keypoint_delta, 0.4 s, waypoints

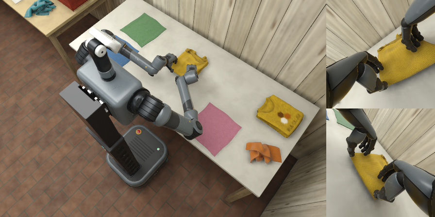R 117 1381 930, 2 99 16, 13 -16 98, 36, tips 16 21 123, 26 73 125, 6 73 125, -15 74 121. L 5 1385 1017, 7 99 14, -52 16 -84, 36, tips 17 -21 124, 26 -73 125, 6 -73 125, -15 -73 121. Base. Camera 2230, -4 90 44, 100 4 0

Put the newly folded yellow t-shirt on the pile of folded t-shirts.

R498525496499500496499499505t500500500i500500500m500500500r500500500 L499522499498501497501500505t500500500i500500500m500500500r500500500
